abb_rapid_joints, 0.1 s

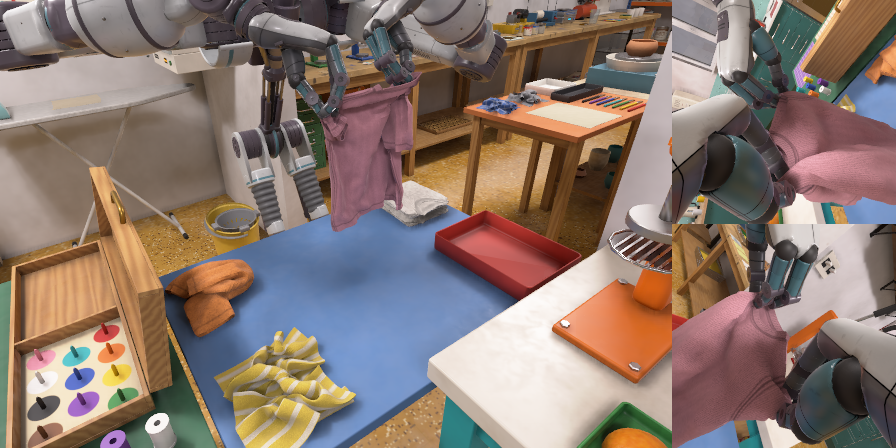R joints 119 73 -87 120 79 -44 0, 697 -253 393, 40 0 -92, 61 75 27, 0, tips 18 54 151, 25 71 155, 6 63 152. L joints 94 26 -53 113 61 -77 -15, 701 -80 415, 52 1 -85, -15 98 -8, 0, tips 21 -50 151, 25 -71 154, 6 -67 153. Torso joints 484. Base. Camera 1302 -621 585, -73 46 -51, 55 83 -5
T_ROB_R: MoveAbsJ [119.1,72.5,-86.7,120.4,78.8,-44.2,0.2], vmax, fine, tool0;
T_ROB_R: g_MoveTo 0.0;
T_ROB_R: Set_thumb [17.7,53.9,151.1];
T_ROB_R: Set_index [25.4,70.6,155.1];
T_ROB_R: Set_middle [6.2,63.1,152.0];
T_ROB_L: MoveAbsJ [94.5,26.5,-53.0,113.0,61.0,-76.9,-15.1], vmax, fine, tool0;
T_ROB_L: g_MoveTo 0.0;
T_ROB_L: Set_thumb [20.8,-50.1,151.3];
T_ROB_L: Set_index [25.2,-70.9,154.0];
T_ROB_L: Set_middle [5.7,-67.1,152.9];
Set_torso [483.6];
Set_base [0.0,0.0,0.0];

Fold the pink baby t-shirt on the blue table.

T_ROB_R: MoveAbsJ [119.2,72.3,-88.2,116.3,80.9,-41.5,-5.2], vmax, fine, tool0;
T_ROB_R: Set_thumb [25.0,83.0,137.0];
T_ROB_R: Set_index [29.3,44.5,144.0];
T_ROB_R: Set_middle [6.8,56.3,148.2];
T_ROB_L: MoveAbsJ [94.7,23.9,-54.3,108.8,58.7,-74.7,-17.1], vmax, fine, tool0;
T_ROB_L: Set_thumb [25.9,-79.8,137.6];
T_ROB_L: Set_index [28.8,-48.3,144.6];
T_ROB_L: Set_middle [6.4,-59.2,149.5];
Set_torso [484.4];
